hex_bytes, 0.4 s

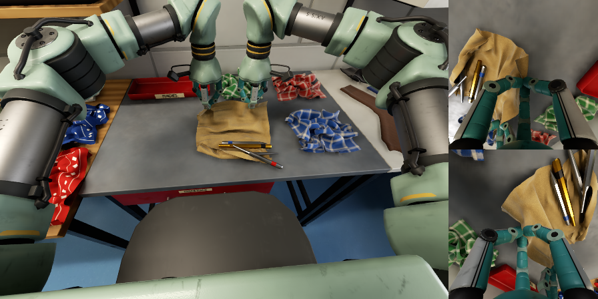R 86 336 457, 0 100 -1, -88 -1 -48, 0, tips 0 -7 142, 7 4 143, -6 1 142. L -53 337 454, -1 100 -1, -83 0 56, 0, tips 0 8 143, 5 -5 143, -6 0 142. Base. Head -5 51. Camera 1207, 0 79 62, 100 0 0

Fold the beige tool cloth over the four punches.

8067FE7F88047F9800DB08008008008008008008008008008057FF7FE8028037F6D7E800800800800800800800800800800800800800800
